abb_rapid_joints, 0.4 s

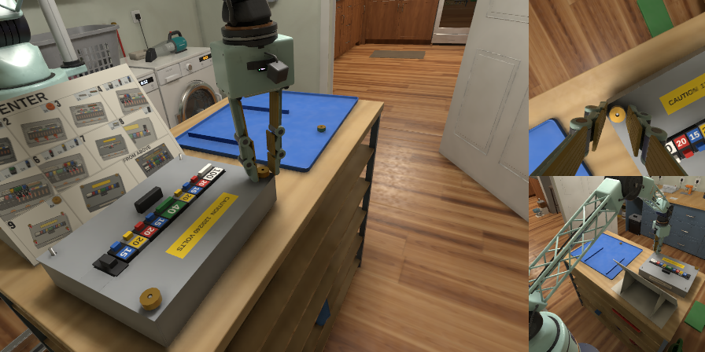R joints 2 57 69 0 54 -148, 1004 -37 982, 0 0 -100, -56 -83 0, 35. Torso joints 220. Base. Camera 1305 -487 1312, -46 69 -55, 86 51 -9
MoveAbsJ [2.2,57.2,69.1,-0.1,54.0,-148.2], vmax, fine, tool0;
g_MoveTo 35.0;
Set_torso [220.3];
Set_base [0.0,0.0,0.0];

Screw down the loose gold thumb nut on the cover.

MoveAbsJ [2.3,57.1,69.3,0.1,53.7,-148.1], vmax, fine, tool0;
g_MoveTo 0.1;
